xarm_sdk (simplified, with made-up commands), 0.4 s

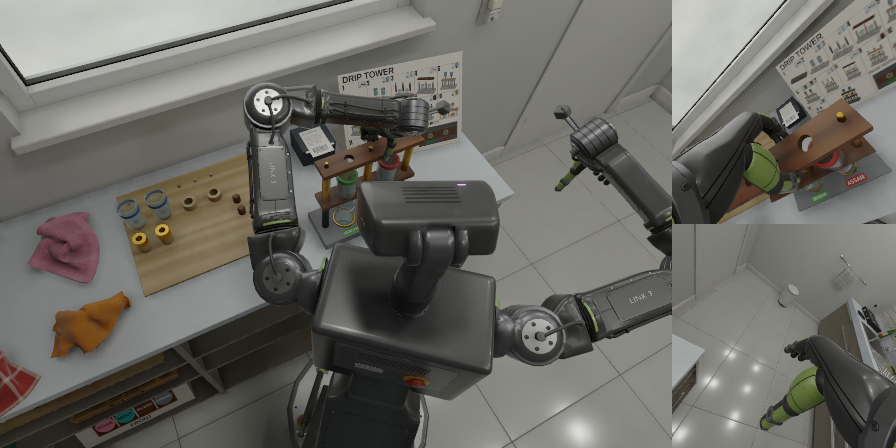R 489 -373 1134, -1 1 -100, 58 -82 -1, 96, tips 15 -12 123, 21 106 124, 4 106 125, -13 107 122, -28 104 102. L 493 112 1109, -4 3 -100, -76 -65 1, 51, tips 15 -13 124, 24 -78 125, 7 -78 126, -10 -43 55, -22 -42 51. Base. Camera -262 68 1941, 51 10 -85, 23 -97 3
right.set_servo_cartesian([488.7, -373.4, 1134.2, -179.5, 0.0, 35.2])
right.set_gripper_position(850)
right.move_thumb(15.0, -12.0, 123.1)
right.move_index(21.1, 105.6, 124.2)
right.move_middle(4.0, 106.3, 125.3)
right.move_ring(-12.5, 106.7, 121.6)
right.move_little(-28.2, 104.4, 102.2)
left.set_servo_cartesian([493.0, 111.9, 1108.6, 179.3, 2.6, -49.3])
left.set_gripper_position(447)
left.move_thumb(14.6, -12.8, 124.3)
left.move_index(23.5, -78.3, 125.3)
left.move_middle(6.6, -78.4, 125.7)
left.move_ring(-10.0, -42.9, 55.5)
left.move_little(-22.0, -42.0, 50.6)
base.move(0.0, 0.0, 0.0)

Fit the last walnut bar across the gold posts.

right.set_servo_cartesian([488.7, -373.4, 1134.2, -179.6, 0.1, 35.2])
left.set_servo_cartesian([492.6, 112.4, 1115.7, 179.2, 2.7, -49.3])
left.set_gripper_position(604)
left.move_thumb(14.6, -1.0, 124.3)
left.move_index(23.6, -91.0, 125.3)
left.move_middle(6.6, -91.2, 125.8)
left.move_ring(-10.0, -40.9, 57.5)
left.move_little(-22.0, -41.0, 52.6)
base.move(0.0, -0.2, 0.0)
